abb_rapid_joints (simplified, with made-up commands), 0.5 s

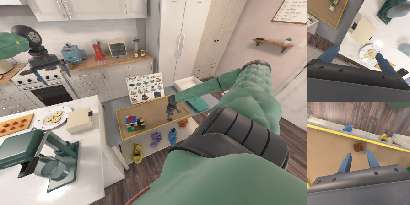R joints 5 89 -47 113 69 -52 24, 461 -624 69, 0 0 -100, -11 99 0, 44. L joints 98 18 -89 75 -84 95 -122, 899 -36 533, 0 0 -100, 0 100 0, 110. Torso joints 862. Camera 123 -65 846, 52 -51 -69, -70 -71 0
T_ROB_R: MoveAbsJ [5.4,89.1,-47.3,112.6,69.5,-51.9,24.1], v10, fine, tool0;
T_ROB_R: g_MoveTo 43.9;
T_ROB_L: MoveAbsJ [97.6,17.8,-88.9,75.4,-84.2,94.8,-122.0], v10, fine, tool0;
T_ROB_L: g_MoveTo 110.0;
Set_torso [861.7];

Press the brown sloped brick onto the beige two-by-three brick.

T_ROB_R: MoveAbsJ [4.5,86.6,-47.9,110.4,67.5,-51.1,24.9], v80, fine, tool0;
T_ROB_L: MoveAbsJ [97.5,17.7,-88.9,75.3,-84.2,94.8,-122.0], v10, fine, tool0;
